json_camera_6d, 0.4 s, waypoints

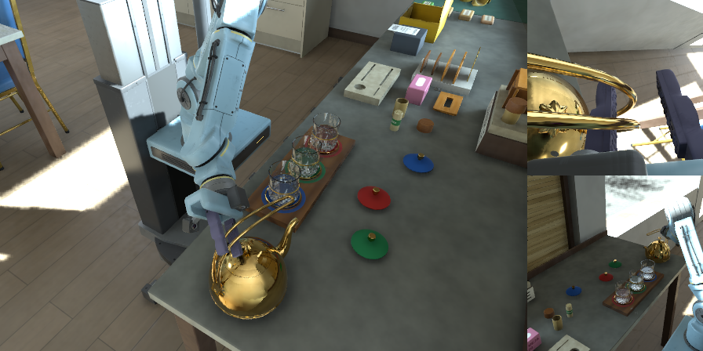R -48 119 595, 29 85 -44, -49 -26 -83, 30. Camera 660, 1 -73 -68
{"arm": {"position": [-0.048, 0.119, 0.595], "rotation": [0.824, -0.452, -0.342, -0.489, -0.260, -0.833], "gripper": 0.030}}

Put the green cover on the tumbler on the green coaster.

{"arm": {"position": [-0.052, 0.055, 0.605], "rotation": [0.806, -0.414, -0.423, -0.538, -0.215, -0.815], "gripper": 0.030}}
